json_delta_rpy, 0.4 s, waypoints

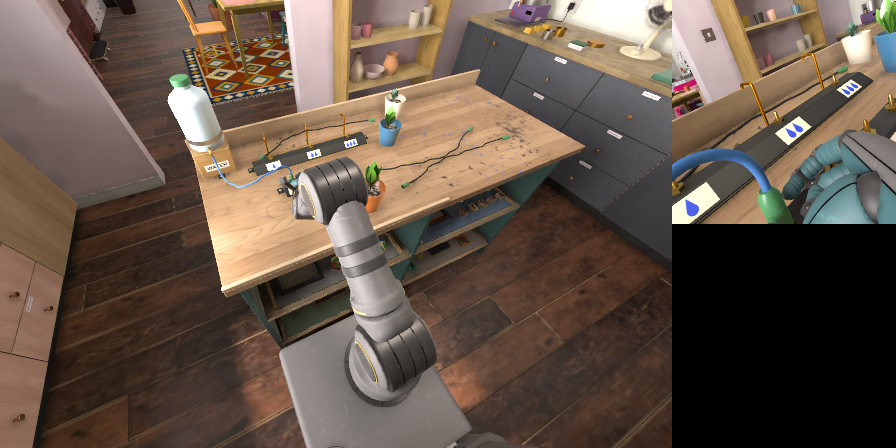R 668 -15 37, 82 39 -43, 43 -90 0, 12, tips 15 22 90, 14 57 91, 5 37 57. Base. Head -25 52. Camera 8 127 632, 56 -26 -79, -42 -91 0

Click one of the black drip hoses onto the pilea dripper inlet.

{"arm": {"position": {"x": -8.6, "y": -5.6, "z": 3.6}, "grip": 0.16, "thumb": {"thumb_x": -0.2, "thumb_y": -0.1, "thumb_z": -0.2}, "index": {"index_x": -0.1, "index_y": 0.4, "index_z": -0.1}, "middle": {"middle_x": 0.0, "middle_y": -0.1, "middle_z": 4.7}}, "base": {"forward": 0.0, "left": 0.2, "turn_left": 0.0}}
